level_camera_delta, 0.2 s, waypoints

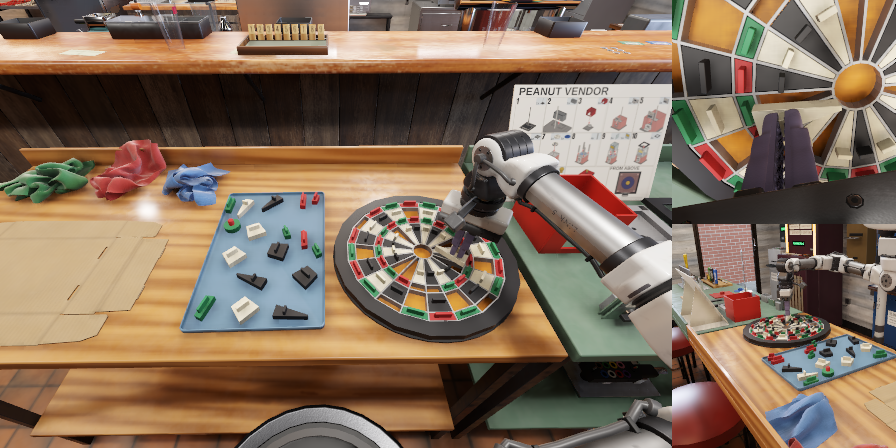R 253 457 397, 0 100 0, -82 0 57, 4. Base. Camera 526, 0 69 72, 100 0 0

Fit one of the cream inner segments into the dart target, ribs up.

R500512500500500500496
